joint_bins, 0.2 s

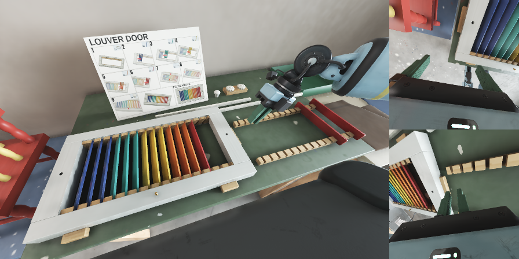R joints 143 73 -113 112 -64 71 33, 453 -312 922, 0 43 -90, 0 -90 -43, 16. L joints 147 79 -89 131 113 -107 55, 341 351 1029, 0 0 -100, 0 -100 0, 110. Torso joints 362. Base. Camera 203 -21 1257, 61 -18 -77, -28 -96 0

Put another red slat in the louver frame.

131 142 132 117 116 153 112 36 128 128 128 128 128 128 128 255 128 128 128 128
